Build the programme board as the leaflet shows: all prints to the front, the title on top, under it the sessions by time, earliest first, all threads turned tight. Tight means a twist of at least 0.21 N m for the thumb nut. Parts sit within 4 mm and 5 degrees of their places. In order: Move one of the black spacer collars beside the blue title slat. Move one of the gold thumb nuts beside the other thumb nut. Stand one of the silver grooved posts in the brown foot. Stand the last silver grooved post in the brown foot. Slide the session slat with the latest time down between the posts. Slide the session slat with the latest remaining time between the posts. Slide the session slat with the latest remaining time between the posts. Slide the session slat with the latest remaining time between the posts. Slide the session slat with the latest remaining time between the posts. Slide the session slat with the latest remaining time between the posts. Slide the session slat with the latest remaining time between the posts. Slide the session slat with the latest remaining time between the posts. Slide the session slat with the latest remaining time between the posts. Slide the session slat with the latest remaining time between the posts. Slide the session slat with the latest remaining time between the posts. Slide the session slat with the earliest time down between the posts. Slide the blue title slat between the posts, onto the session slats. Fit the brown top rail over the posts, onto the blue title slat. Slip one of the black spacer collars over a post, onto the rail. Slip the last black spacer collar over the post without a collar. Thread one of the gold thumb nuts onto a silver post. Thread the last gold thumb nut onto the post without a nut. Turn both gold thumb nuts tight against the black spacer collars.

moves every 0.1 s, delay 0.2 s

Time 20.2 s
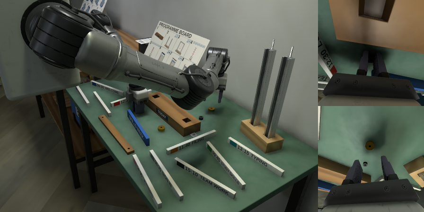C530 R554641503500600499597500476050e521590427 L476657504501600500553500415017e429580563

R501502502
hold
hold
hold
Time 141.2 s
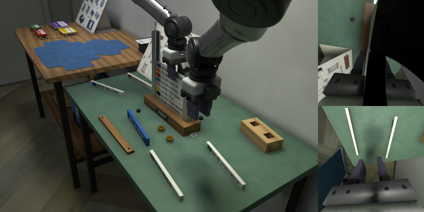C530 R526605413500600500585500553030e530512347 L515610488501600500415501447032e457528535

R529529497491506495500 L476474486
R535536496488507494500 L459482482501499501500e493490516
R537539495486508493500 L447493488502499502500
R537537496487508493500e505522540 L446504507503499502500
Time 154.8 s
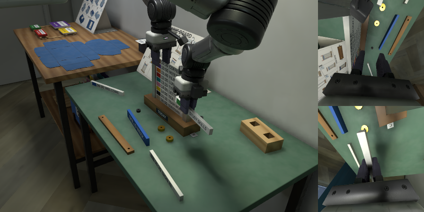C530 R519617444490599494591512540011e535529378 L497594482500600501416500446032e457516545

R467459536497497506500 L461527548505494504500
R474458541497497506500 L462527547505493504500
R481460545497497505500 L462526547505493504500e468504523
R490461549497497505500 L462526547505494504500e469503520
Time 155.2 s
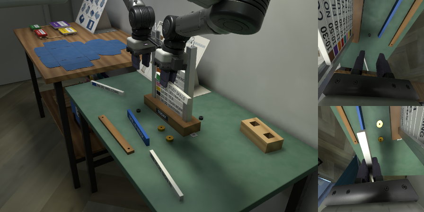C530 R502600457483598490588520543011e537525390 L479604499495600507421500439032e444519557

R496463551498497505500 L463526548505494504500e468503519
R500464552498497505500 L462526547505494505500e459512518
R502466551497497504500 L462525546504494505500e456514516
R509473548498498503500 L461526547504494504500e461509513
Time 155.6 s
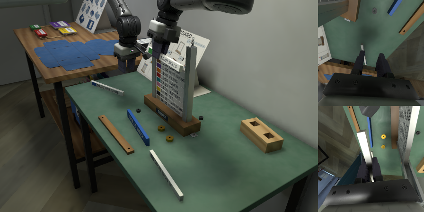C530 R497583477476596485584528546011e536520409 L462615519488598514427500432032e430521566

R515484541499499503500 L462526547505494504500e462510510
R519495528 L462526546505494505500e461511508
R516502516 L462525545504494505500e466508506
R510504507 L464524544504494504500e475504504
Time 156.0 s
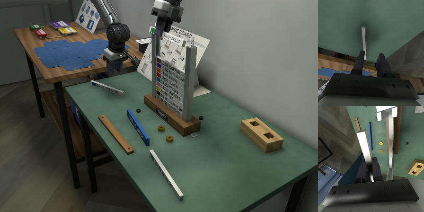C530 R500572497471594481581534547011e532515427 L446626538480596518433500426032e412526571

R505502502 L468522540504494503500e481502503
L475517530503496503500e486503501
L483511520501497502500e488505500
R500500500 L493505510e492504500
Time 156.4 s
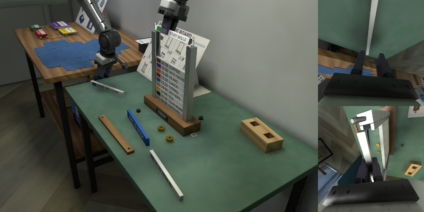C530 R505573501471594482581534547011e530515430 L429637558471593522441500420032e400529573

hold
hold
hold
L500500500
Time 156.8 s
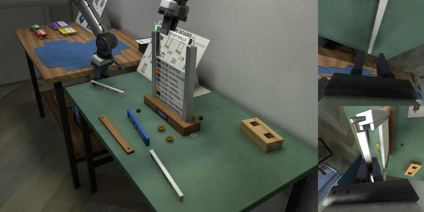C530 R504573501471594482581534547011e530515430 L426639562470593521442500419032e397530573

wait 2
R501501502499499500500 L507505494497500496500
R502503505 L516510488493500491500
R502504506500499500500 L528517479489500484500
R502504506 L534522475486500480500
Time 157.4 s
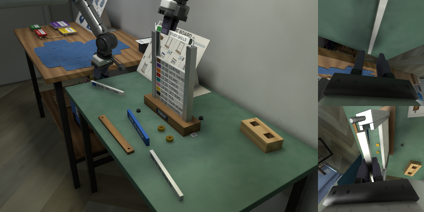C530 R505573501471594481581534548011e530515430 L427640561472594520442500419032e397530573

R502504503502499498500 L529526478488500483500
R502503502504499494500 L518526486492500489500
R501503499508499488500 L508523493
R501504498511499483500 L502519498499500498500
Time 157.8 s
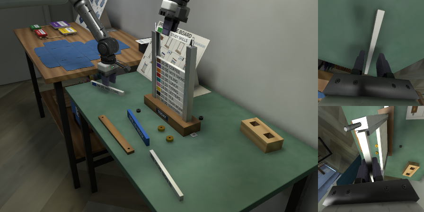C530 R506575504472594481581533549011e529516432 L439649553495600504442500419032e398536570

R500505497511499483500e507491490 L501511500
R498505499509500486500e505492493
R498504500506500492500
hold
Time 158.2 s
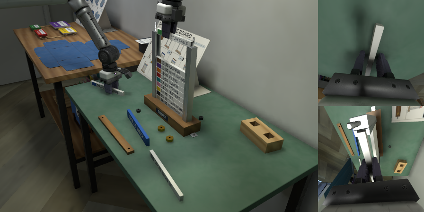C530 R506576503493600495584509553011e531513429 L441657551499600501442500419032e400542566

hold
hold
hold
R501509499 L500500500499500500468
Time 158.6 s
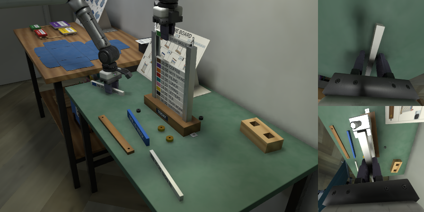C530 R505578503500600500585500553011e532513428 L441657551500600501442500419032e400542566

R501519499
R500531500 L500500500500500500500
R499538500 L499500500
R500538500
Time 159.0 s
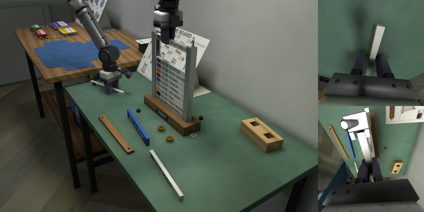C530 R506583503500600500585500553011e531515428 L441657551500600500442500418029e400542566

R501531499500501499500
R501521499
R500513500
hold
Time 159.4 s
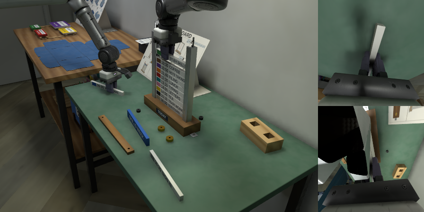C530 R506597503500600500585500553011e528524429 L441657551500600500442500418012e400542566

hold
R499501499
Re500497502
hold
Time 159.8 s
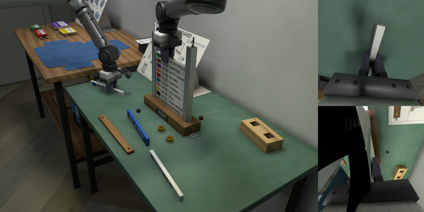C530 R506599503500600500585500553011e527525429 L441657551500600500442500418011e400542566

hold
R500501500499500500521
hold
hold
